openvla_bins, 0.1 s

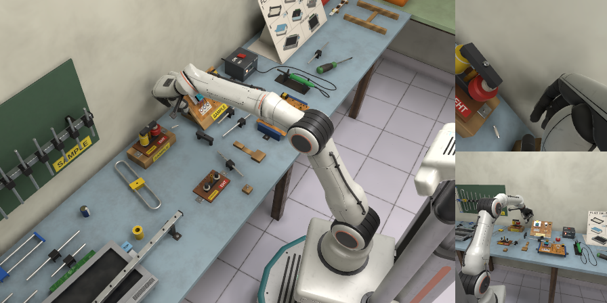R -196 -162 1608, 15 38 91, -85 -43 32, 12, tips 25 42 155, 25 91 157, 9 61 105, -14 57 94, -31 56 85. Base. Camera 1257, 1 -63 -78

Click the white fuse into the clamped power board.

123 136 137 128 128 123 23 128 128 128 128 128 128 128 128 128 128 128 128 128 128 128 128 128 128
